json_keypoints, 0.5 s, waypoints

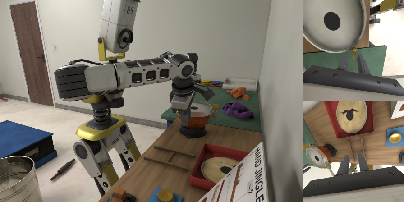R 456 -149 235, 0 37 -93, 0 -93 -37, 26. L 336 326 190, 0 0 -100, -95 32 0, 26. Base. Camera 629 -763 504, -43 85 -30, 90 44 -2
{"right": {"points": [456.0, -193.3, 346.4, 456.3, -127.4, 243.4, 456.1, -170.4, 226.3]}, "left": {"points": [336.1, 326.2, 309.8, 314.2, 333.7, 189.8, 358.1, 318.7, 189.8]}, "base": [0.0, 0.0, 0.000]}

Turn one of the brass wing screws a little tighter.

{"right": {"points": [456.0, -193.5, 346.3, 456.3, -127.7, 243.4, 456.2, -170.7, 226.3]}, "left": {"points": [409.7, 283.5, 331.3, 386.7, 271.7, 211.3, 432.3, 295.4, 211.3]}, "base": [-0.1, 0.0, 0.000]}
